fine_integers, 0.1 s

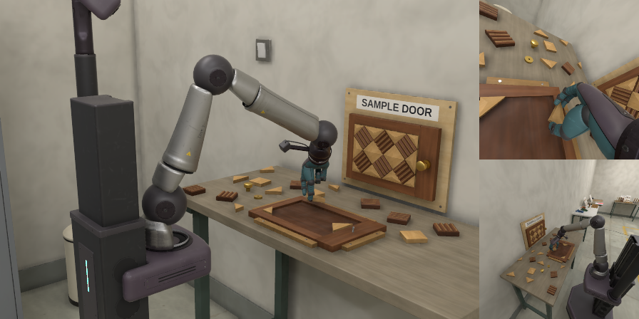R 517 -72 857, 0 0 -100, 60 80 0, 38, tips 15 21 124, 24 71 125, 6 76 126, -10 43 56, -22 42 51. Base. Camera -620 -1150 1377, 61 75 -26, 78 -63 0
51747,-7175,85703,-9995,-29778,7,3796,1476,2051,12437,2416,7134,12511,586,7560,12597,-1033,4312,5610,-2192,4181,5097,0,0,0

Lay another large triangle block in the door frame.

51975,-8730,85255,-9753,-29833,-1,2276,1476,2604,12337,2367,6950,12438,604,7006,12486,-1034,4215,5809,-2093,4082,5243,0,1,0
